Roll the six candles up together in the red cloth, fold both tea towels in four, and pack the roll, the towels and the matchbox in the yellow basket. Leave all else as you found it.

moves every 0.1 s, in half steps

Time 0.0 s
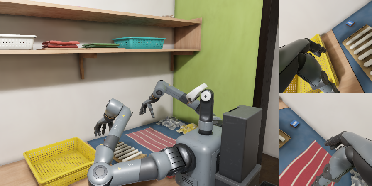C512 R514612598500600499430500571096t517487622i529606624m506607625r482607621e612601592 L455615514500600501570500429096t517513622i529394623m506393625r482393621e466617420

hold
R506498501500504500500
R516494504500512500500
R526488507500522500500
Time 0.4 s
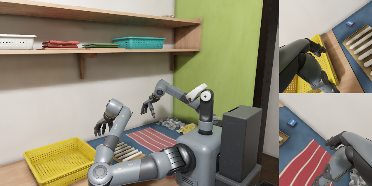C512 R515612599500600499433500574096t517487622i529606624m506607625r482607621e613601592 L455616515501600501570500429096t517513622i529394623m506393625r482393621e466617420

R535484510500530500500
R542484511500534500500
R543484512500534500500
R543484512500534500500
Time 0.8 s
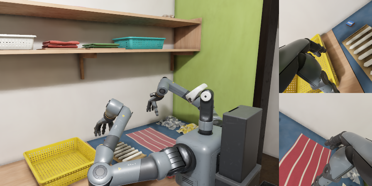C512 R525608602499600499456500590096t517487622i529606623m506607625r482607621e617597592 L455616515501600501570500429096t517513622i529394623m506393625r482393621e466617420

R543482512501536498500
R542482511501534498500e516472493
R542482511500534500500e522466489
R542482511500534500500e520466488
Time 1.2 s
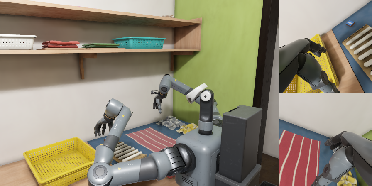C512 R533605604499600500478500597096t517487622i529606623m506607625r482607621e621592590 L455616515501600501570500429096t517513622i529394623m506393625r482393621e466617420

R542484511500534500500e517470489
R542484511498536499500e516470488
R542484514498536499500e513474489
R541482513501534498500e517470486
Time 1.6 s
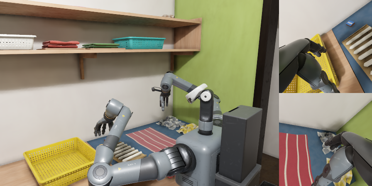C512 R542601607499600499505501600096t517487622i529606623m506607625r482607621e625586588 L455616515501600501570500429096t517513622i529394623m506393625r482393621e466617420

R542482511501534498500e521456479
R542482511500534500500e524448472
R543482512500534500500e522448469
R543484512500534500500e520450468
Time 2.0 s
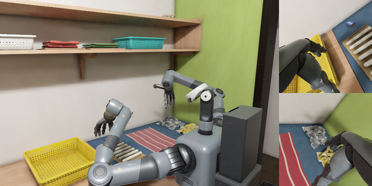C512 R553597610500600500534500594096t517487622i529606623m506607625r482607621e630575582 L455616514500600501570500429096t517513622i529394623m506393625r482393621e466617420

R542484514500536500500e516452467
R542484514500536500500e511454467
R542484511499534497500e509456466
R542484511499534497500e506458464
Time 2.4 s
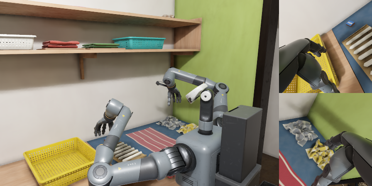C512 R562593613500600500557500582096t517487622i529606623m506607625r482607621e633565575 L455616515500600500570500429096t517513622i529394623m506393625r482393621e466617420

R543484512500534500500e506460464
R537486511500530500500e503466470
R529488509501524498500e498474478
R518494505501514498500e498486487
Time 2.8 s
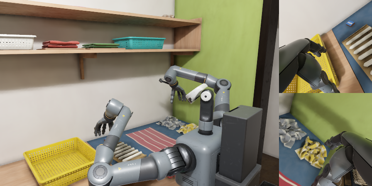C512 R569590615500600500573500568096t517487622i529606623m506607625r482607621e633558568 L455615515500600501570500429096t517513622i529394623m506393625r482393621e466617420

Re498494495
hold
R500500500
hold
R490504497500496500500t500506502i499494501m500494500r501494500
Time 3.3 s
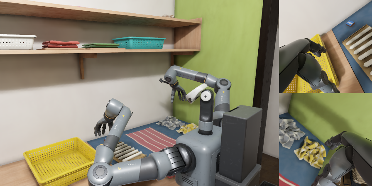C512 R570590615500600500574500568096t517487622i529606623m506607625r482607621e633557567 L455615515500600501570500429096t517513622i529394623m506393625r482393621e466617420

R476510489500488500500t500511502i499489501m500488500r501488500
R456518480500478500500t500512501i499489501m500488500r501488500
R439526473500470500500t500512500i499488500m500488500r501489500
R430530470500464500500t500510500i499488500m500488500r501488500
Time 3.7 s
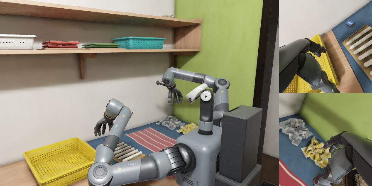C512 R561594611500600500562500578075t517501624i528592625m506593625r483593621e630557568 L455615515500600501570500429096t517513622i529394623m506393625r482393621e466617420

R428530469500464500500t500511500i499489500m500488500r501488500
R428530469500464500500t500512500i499489500m500488500r501488500
R428530469499464502500t500511500i499488500m500488500r501488500e469492499
R428530469499462502500t500510500i500495500m500495500r500495500e470492497
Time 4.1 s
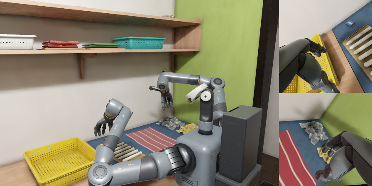C512 R547600605501600500542500591050t517513624i526579625m506580625r485579621e623555568 L455616515500600501570500429096t517513622i529394623m506393625r482393621e466617420

R429528468499462502500t500503500i500495500m500495500r500495500
R429530468502464501500t500503500m500497500
R428530469502464501500t500500499i500498500m500499500
R428530469499464502500t500509498i500495499m500498499
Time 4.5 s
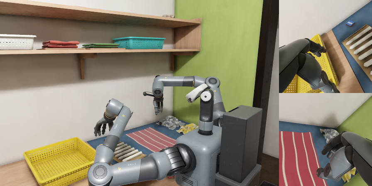C512 R529608597501600500511500599037t517520624i526572625m506573625r485573621e615555569 L455615515500600501570500429096t517513622i529394623m506393625r482393621e466617420

R430530470499464502500t500502500i500499500m500499500
R430530470499464502500t500504500i500497500m500498500
R428528469499464502500t500498501i500502500m500500501e459502500
R427530471502464501500
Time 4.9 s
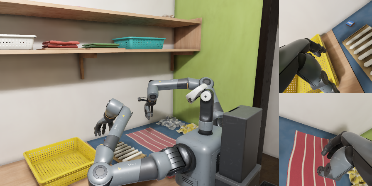C512 R513615590500600499484501599031t517524623i526570625m506572625r485572621e606556570 L455615515500600500570500429096t517513622i529394623m506393625r482393621e466617420

R428530469502464501500
R425532470499464502500
R421536470499464502500
R417542473499468502500
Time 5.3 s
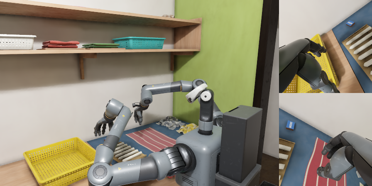C512 R496622584501600500458501591033t517522624i526572624m506572625r485572621e595559570 L455615515500600501570500429096t517513622i529394623m506393625r482393621e466617420

R414544473502472501500m500500499
R414546473502476501500e429528488
R416550474499480502500e428532486
R417550477499482502500
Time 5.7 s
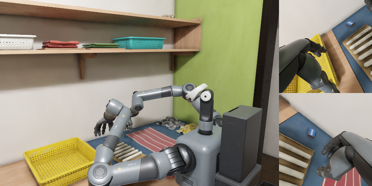C512 R478633577501600500441501581033t517522624i526572624m506572624r485572621e579566569 L455616514500600501570500429096t517513622i529394623m506393625r482393621e466617420

R416550479501482503500
R426544482501484503500
R442534484501488503500
R466520491502494501500
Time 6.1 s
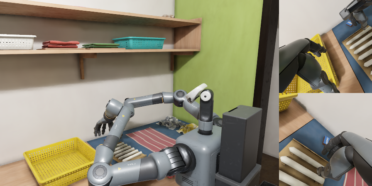C512 R462642573501600499432501573033t517522624i526572624m506572624r485572621e566576565 L455616515500600500570500429096t517513622i529394623m506393625r482393621e466617420

hold
hold
hold
hold
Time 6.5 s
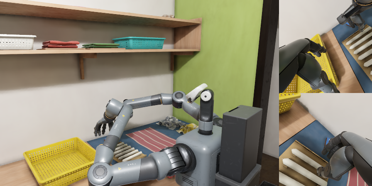C512 R460643572500600500431500573033t517522624i526572624m506572624r485572621e564577564 L455615514500600501570500429096t517513622i529394623m506393625r482393621e466617420

hold
R495510502t500503500i500497500m500497500r500496500
R490522501t500505499i500499500m500499500
R485536503t501514497i499493499m500497500
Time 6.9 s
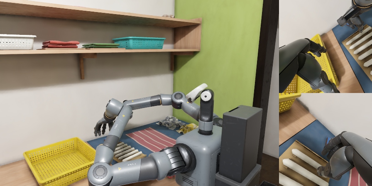C512 R459645573500600500432500573029t517524624i526570624m506570624r485569621e563578564 L455615514500600501570500429096t517513622i529394623m506393625r482393621e466617420

R482544504499500502500t500501500i500499500m500500501
R485540503t500508498i500495499m500497499
R488528500t499494501i500501500m500499500
R493514501i500501501
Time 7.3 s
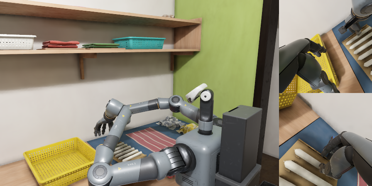C512 R456654573500600500432500573019t517531622i525566624m506568624r485569621e560584563 L455616515500600500570500429096t517513622i529394623m506393625r482393621e466617420

R498504499
hold
hold
hold
R500502500
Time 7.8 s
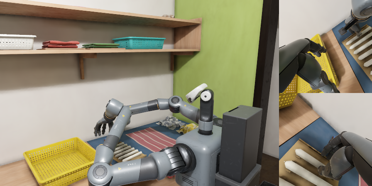C512 R455654573500600500432500573027t517525623i525568625m506569624r485569621e559584563 L455616515500600501570500429096t517513622i529394623m506393625r482393621e466617420

R500506500
R500510500
R502510501
R502510501
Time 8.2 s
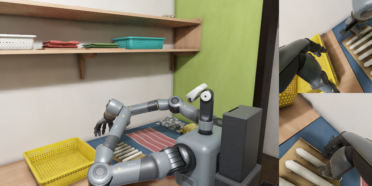C512 R455656573500600500431500573027t517525623i525568625m506569624r485569621e559585563 L455616515501600501570500429096t517513622i529394623m506393625r482393621e466617420

R502510501
R501512498
R501512498501498498500
R500510500
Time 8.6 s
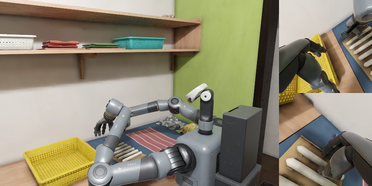C512 R456659573500600500431500572027t517525623i525568625m506569624r485569621e559586564 L455616515500600501570500429096t517513622i529394623m506393625r482393621e466617420

R500508500
R500508500
hold
hold
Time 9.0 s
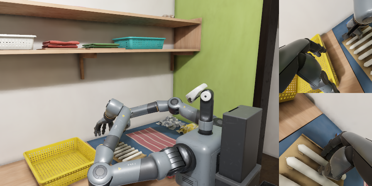C512 R456660573500600500431500572027t517525623i525568625m506569624r485569621e558587564 L455616515500600501570500429096t517513622i529394623m506393625r482393621e466617420

hold
R501500498t500504500i499494499m500496500r500495500
R504500497m500495500
R504500497499502502500t500504500i499494500m500495500r500494500
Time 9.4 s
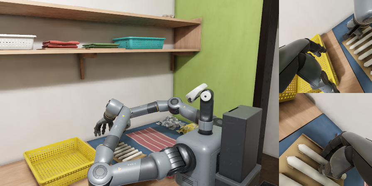C512 R456660573500600500431500572020t517528623i525564624m506566624r486565621e558586564 L455616515501600501570500429096t517513622i529394623m506393625r482393621e466617420

R502500496t500503500i500496500m500495500r500494500
Rt500503500i500501500m500495500r500494500
Rt500503501m500500499r500499500
Rt500503501m500501500
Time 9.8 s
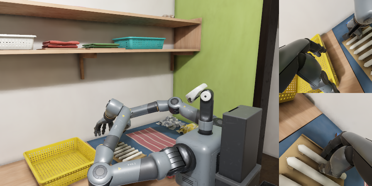C512 R456660573499600500432500573015t517531624i525563625m506562625r486560622e559586564 L455616515501600501570500429096t517513622i529394623m506393625r482393621e466617420

Rt500499500i500499500m500499500r500498499
Rt501504498i500497499m500496499
Rt501506498i500496499r500498499
Ri500496499r500498499
hold
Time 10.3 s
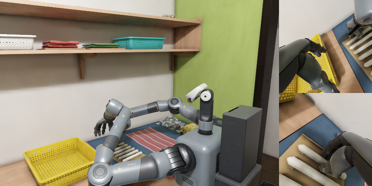C512 R456660573500600500431500573013t517533623i525562624m506562625r486561621e559586564 L455616515501600500570500429096t517513622i529394623m506393625r482393621e466617420

hold
R503494499
R503486499
R504474500
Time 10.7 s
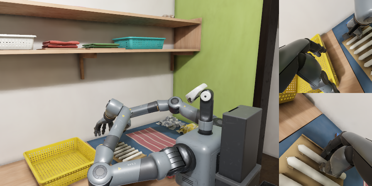C512 R456660572500600500431500573012t517534623i525562624m506562624r486560621e559585564 L455616515501600500570500429096t517513622i529394623m506393625r482393621e466617420

R504468502t500504499
R504466502t500503499i500498500m500498500
R503468504503500499500t500503499
R503476504t499500501i500499501m500497501r500496500
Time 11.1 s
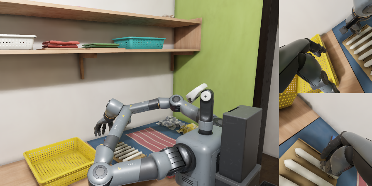C512 R457652573500600500431500573003t517539622i525558624m506559624r486559620e561582564 L455616515501600501570500429096t517513622i529394623m506393625r482393621e466617420

R502490501500500500500i500498501m500497501
Rt500499502i500497501m500496501r500496500
Rt500502501i500495500m500495500r500496500
Rt500494501i500504500m500505500r499506500
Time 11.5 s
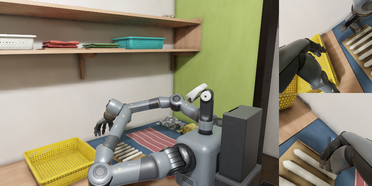C512 R457651573500600500431500573000t517538624i524555625m506554625r487554621e561582564 L455616515501600501570500429096t517513622i529394623m506393625r482393621e466617420

R500502500t500488500i501511500m500512500r499512500
R498506499t500487500i501514500m500512500r499510500
R497510501i501509500m500509500r499509500
R497514501
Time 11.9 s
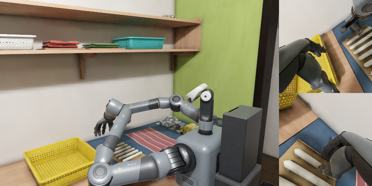C512 R457652573500600500431500573024t517526624i525568625m506566625r486566621e561582564 L455616514500600501570500429096t517513622i529394623m506393625r482393621e466617420

R497514501m500503500
R497512501
R497512501
R497512501
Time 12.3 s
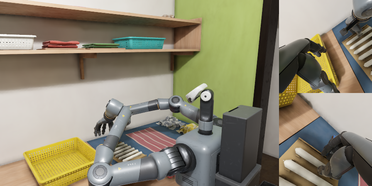C512 R456655573500600500431500573027t517525624i526569625m506569625r485569621e560584564 L455616515500600501570500429096t517513622i529394623m506393625r482393621e466617420

R498512499
R498508499
hold
hold
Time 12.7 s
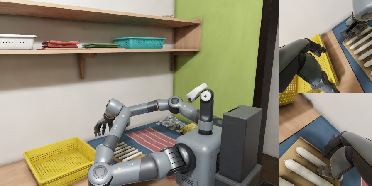C512 R456657573500600500431500573027t517525624i526569625m506569625r485569621e559585564 L455616515500600501570500429096t517513622i529394623m506393625r482393621e466617420

hold
R500500500
R500502500
R500504500
R500506500
R500506500
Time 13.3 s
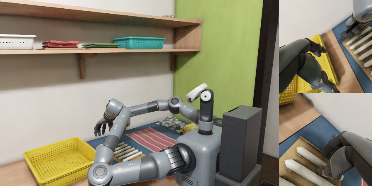C512 R456658573500600500431500573027t517525624i526569625m506569625r485569621e559586564 L455616514501600501570500429096t517513622i529394623m506393625r482393621e466617420

R502506501
R503504499
R501504498
R500506500
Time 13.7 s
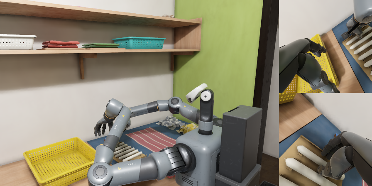C512 R456659573500600500432500573027t517525624i526569625m506569625r485569621e559586564 L455616515500600501570500429096t517513622i529394623m506393625r482393621e466617420

R500506500
R500506500
R500506500
R500506500
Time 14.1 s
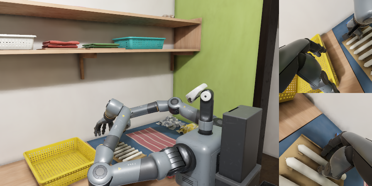C512 R456660573500600500431500573027t517525624i526569625m506569625r485569621e558587564 L455616515501600501570500429096t517513622i529394623m506393625r482393621e466617420

R500506500
R501506498
R501506498t500499500
R501506498
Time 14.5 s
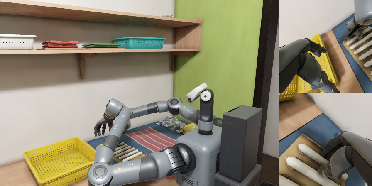C512 R456661573500600500431500573026t517526624i526569625m506569625r485569621e558587564 L455616515500600501570500429096t517513622i529394623m506393625r482393621e466617420

R500500500t500498500
hold
Rt500497500
hold
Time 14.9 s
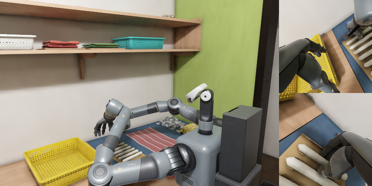C512 R456661573500600500431500573027t517525623i526569625m506569625r485569621e558587564 L455616515501600501570500429096t517513622i529394623m506393625r482393621e466617420

hold
Rt500497500
hold
R501500498498498499500
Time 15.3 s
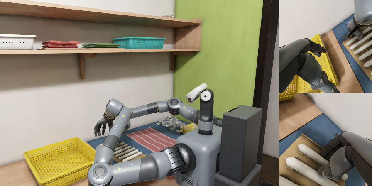C512 R456661573500600500431500573027t517525623i526569625m506569625r485569621e558587564 L455616515501600501570500429096t517513622i529394623m506393625r482393621e466617420

R500500500
hold
R497502501t500497501
R497504501t500497501
